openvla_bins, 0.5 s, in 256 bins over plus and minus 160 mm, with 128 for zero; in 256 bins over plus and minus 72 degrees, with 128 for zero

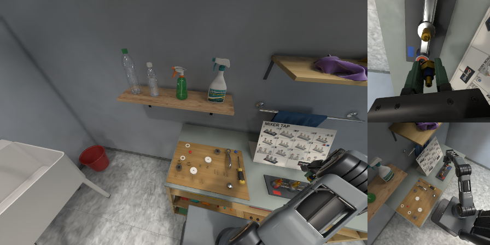R 684 296 654, -1 74 68, -14 -67 73, 23. Base. Camera 808, 0 -74 -68

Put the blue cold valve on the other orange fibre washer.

159 149 131 128 121 121 36 128 128 128
